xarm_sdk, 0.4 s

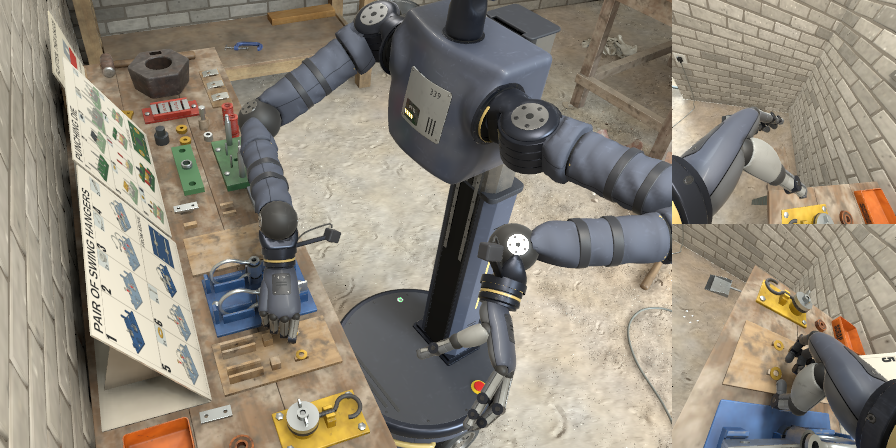R 509 131 22, 0 0 -100, 46 89 0, 17, tips 17 24 106, 17 69 107, 6 43 74, -10 40 66, -22 39 59. L 448 483 247, 78 -13 -61, -4 -99 15, 96, tips 15 12 123, 21 -106 124, 4 -106 125, -13 -107 122, -28 -104 102. Base. Camera 864 797 1025, -41 -60 -69, -84 54 3
right.set_servo_cartesian([509.4, 131.1, 22.5, -179.9, 0.2, 152.6])
right.set_gripper_position(151)
right.move_thumb(16.5, 24.3, 106.1)
right.move_index(17.2, 69.3, 107.3)
right.move_middle(6.0, 43.4, 74.5)
right.move_ring(-10.0, 40.5, 66.0)
right.move_little(-21.5, 39.1, 59.5)
left.set_servo_cartesian([447.7, 483.2, 247.1, 165.8, -51.2, 8.6])
left.set_gripper_position(850)
left.move_thumb(15.0, 12.0, 123.1)
left.move_index(21.1, -105.7, 124.2)
left.move_middle(4.0, -106.2, 125.3)
left.move_ring(-12.6, -106.9, 121.5)
left.move_little(-28.2, -104.4, 102.2)
base.move(0.0, 0.0, 0.0)

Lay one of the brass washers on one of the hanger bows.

right.set_servo_cartesian([508.8, 131.6, 18.6, -179.9, 0.0, 152.5])
right.set_gripper_position(150)
right.move_thumb(16.6, 24.1, 106.1)
right.move_index(17.2, 69.4, 107.2)
right.move_middle(6.1, 43.5, 74.6)
right.move_ring(-10.0, 40.4, 66.8)
right.move_little(-21.3, 39.1, 59.3)
left.set_servo_cartesian([447.6, 483.0, 247.1, 165.8, -51.2, 8.6])
base.move(0.2, 0.0, 0.0)
